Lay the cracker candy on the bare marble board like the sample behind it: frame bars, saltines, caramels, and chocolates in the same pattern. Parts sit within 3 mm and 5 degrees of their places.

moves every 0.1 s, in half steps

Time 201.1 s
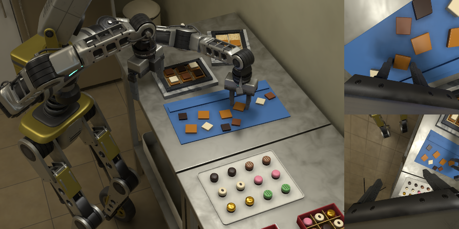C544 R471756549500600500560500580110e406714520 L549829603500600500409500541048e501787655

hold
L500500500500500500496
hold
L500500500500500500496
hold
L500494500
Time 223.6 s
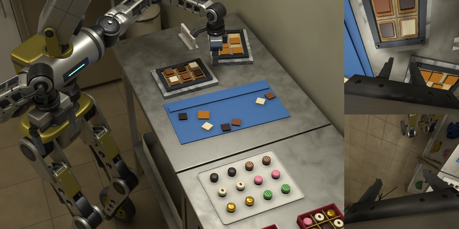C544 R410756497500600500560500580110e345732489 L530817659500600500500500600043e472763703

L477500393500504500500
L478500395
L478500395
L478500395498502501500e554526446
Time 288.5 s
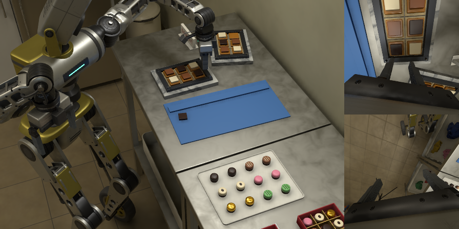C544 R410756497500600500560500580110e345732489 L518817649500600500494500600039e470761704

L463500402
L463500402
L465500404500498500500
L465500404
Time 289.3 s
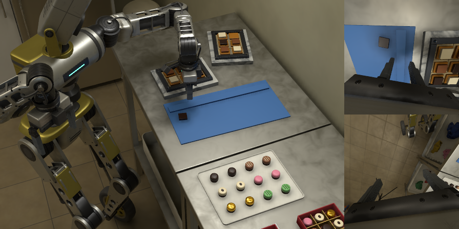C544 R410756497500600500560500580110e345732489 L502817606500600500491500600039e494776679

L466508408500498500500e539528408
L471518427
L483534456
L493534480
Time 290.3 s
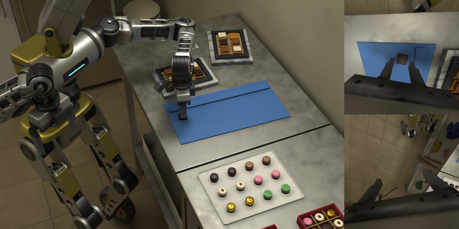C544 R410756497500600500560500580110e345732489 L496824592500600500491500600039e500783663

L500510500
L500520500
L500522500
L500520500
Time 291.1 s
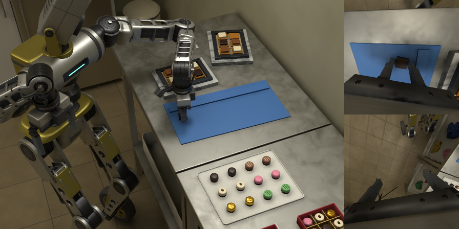C544 R410756497500600500560500580110e345732489 L496830592500600500491500600039e499785663

hold
hold
L500500500500500500496
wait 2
L500500500500500500496
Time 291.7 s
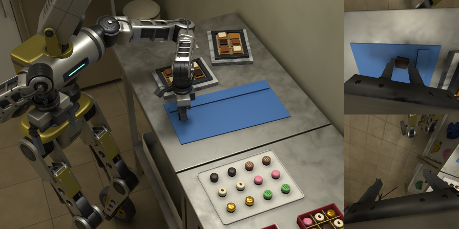C544 R410756497500600500560500580110e345732489 L496830592500600500491500600035e499785663

hold
L500500500500500500496
hold
L500500500500500500496
L500494500
L500482500
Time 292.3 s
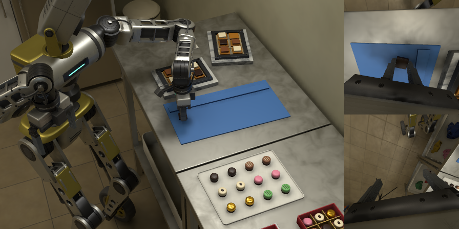C544 R410756497500600500560500580110e345732489 L496829592500600500491500600030e499785663

L501464502
L502446506
L512446526
L527462556500502500500
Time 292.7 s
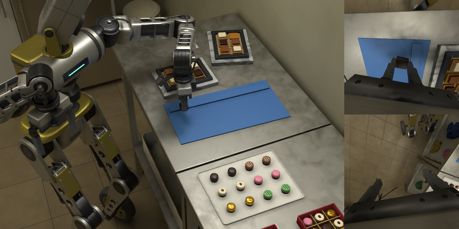C544 R410756497500600500560500580110e345732489 L499818596500600500491500600030e499781665

L538480578
L543492590
L543500593
L546500593500502500500
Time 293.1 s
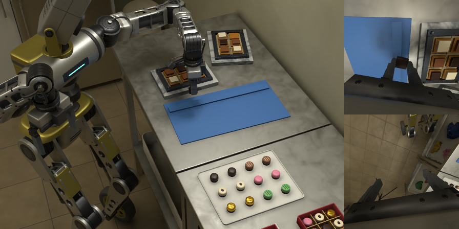C544 R410756497500600500560500580110e345732489 L508817616500600500492500600030e492775683

L546500593
L544500591
L544500591
L546500593500502500500
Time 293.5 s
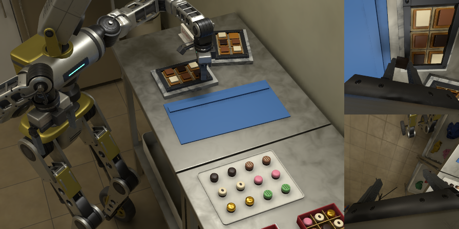C544 R410756497500600500560500580110e345732489 L518817636500600500493500600030e481768696

L546502593
L544502591502502499500
L544500591502502499500
L544498591e481490514
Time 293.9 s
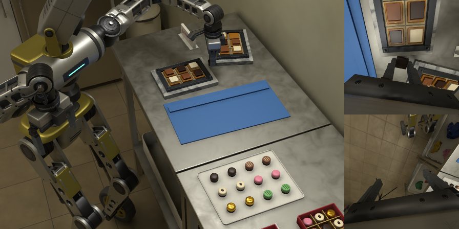C544 R410756497500600500560500580110e345732489 L528817657500600500494500600030e473762702

L544500591500502500500e485496510
L546500593e490498506
L546500593
L544500591502502499500
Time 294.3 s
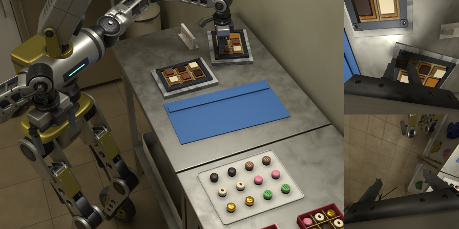C544 R410756497500600500560500580110e345732489 L538817677499600499495501600030e471762704

L544500591
L546500593
L547500591502502499500
L546502590
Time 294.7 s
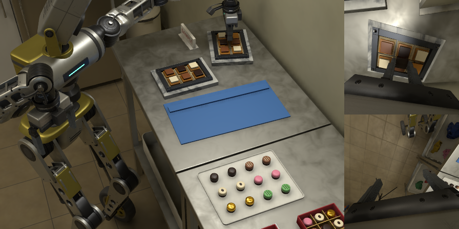C544 R410756497500600500560500580110e345732489 L547817696500600499496501600030e475764701

L540506577
L528516557
L517522535502502499500
L509522513
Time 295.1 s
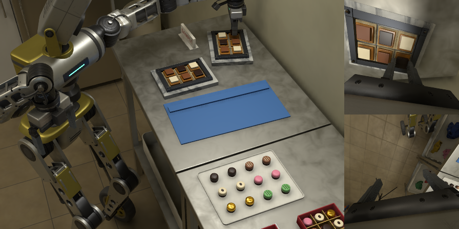C544 R410756497500600500560500580110e345732489 L553820709500600500497500600030e483769694

L504516502
L500512497
L500508497
L500506500
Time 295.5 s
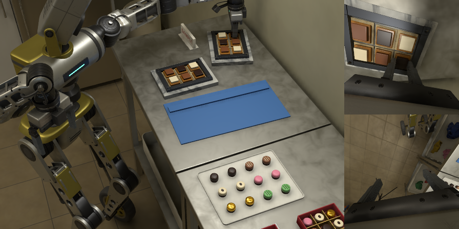C544 R410756497500600500560500580110e345732489 L553823709500600500497500600030e483769694

hold
hold
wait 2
L500500500500500500510
L500500500500500500509
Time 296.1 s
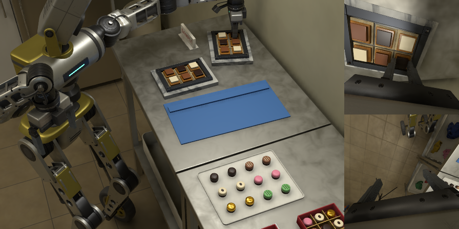C544 R410756497500600500560500580110e345732489 L553823709500600500497500600031e483770694

hold
hold
L500494500
L500484500
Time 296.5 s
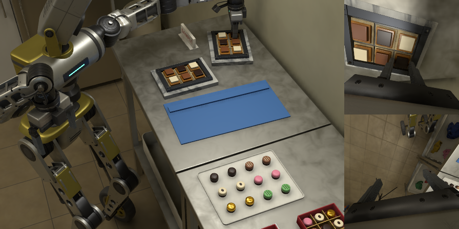C544 R410756497500600500560500580110e345732489 L553822709500600500497500600039e483769694

L500468500
L500450500
L500436500
L500430500
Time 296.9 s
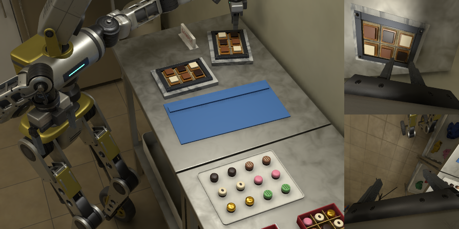C544 R410756497500600500560500580110e345732489 L553812709500600500497500600039e484768693

L500434500
L500446500
L500464500
L500484500
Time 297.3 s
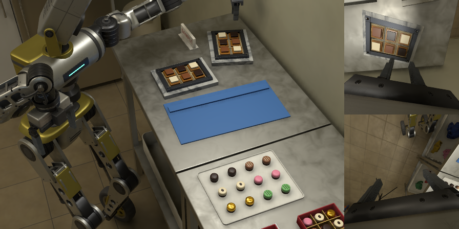C544 R410756497500600500560500580110e345732489 L553800709500600500497500600039e487766690

hold
hold
hold
hold
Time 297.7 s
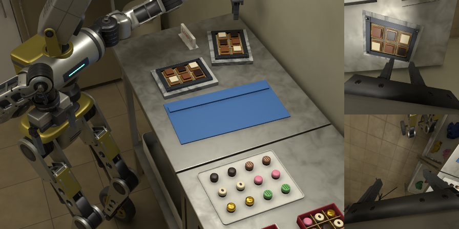C544 R410756497500600500560500580110e345732489 L553800709500600500497500600039e487765690

hold
hold
hold
hold
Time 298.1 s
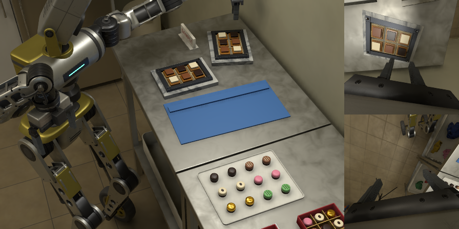C544 R410756497500600500560500580110e345732489 L553800709500600500497500600039e487765689

done
